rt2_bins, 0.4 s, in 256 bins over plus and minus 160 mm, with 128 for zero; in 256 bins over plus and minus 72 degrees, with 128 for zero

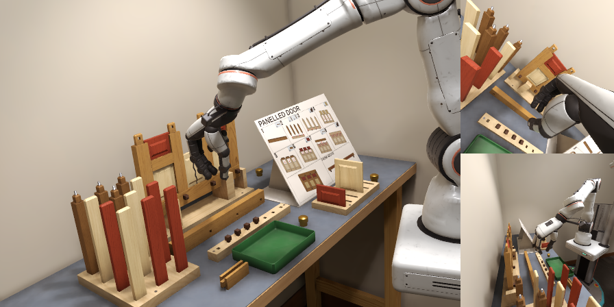R 628 70 210, -6 -19 -98, 96 -28 0, 25, tips 21 43 177, 33 89 178, 9 89 178, -14 57 92, -31 57 82. Base. Camera 99 1050 610, 42 -85 -30, -91 -41 -11

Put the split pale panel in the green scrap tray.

0 168 66 177 126 129 128 209 128 128 128 128 128 128 128 128 128 128 128 128 129 127 129 128 128 128
